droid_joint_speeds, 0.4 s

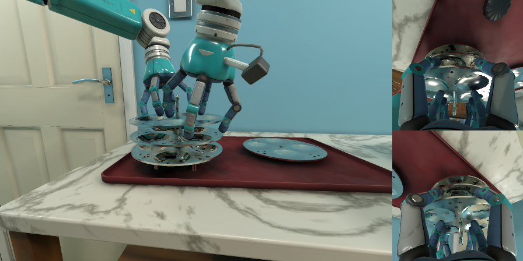R joints 132 15 -107 80 -54 45 158, 445 146 102, 20 30 -93, -22 94 26, 83, tips 0 -49 123, 48 0 123, 0 48 123, -48 0 123. L joints 108 62 -102 81 -44 79 42, 506 238 100, -21 -31 -93, 95 15 -27, 84, tips 0 49 123, 48 0 123, 0 -48 123, -48 0 123. Torso joints 318. Base. Head 22 11. Camera 166 35 141, 91 36 -20, 37 -93 0

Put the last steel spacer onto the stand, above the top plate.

[0.04, 0.08, -0.04, 0.18, -0.03, -0.08, 0.07, 0.32, 0.000, 0.000, 0.000, 0.000, 0.000, 0.000, 0.000, 0.000, 0.000, 0.000, 0.000, 0.000, -0.03, -0.01, 0.01, -0.11, 0.00, 0.06, -0.09, 0.33, 0.000, 0.000, 0.000, 0.000, 0.000, 0.000, 0.000, 0.000, 0.000, 0.000, 0.000, 0.000, 0.000, 0.000, 0.000, 0.000, 0.00, 0.00]
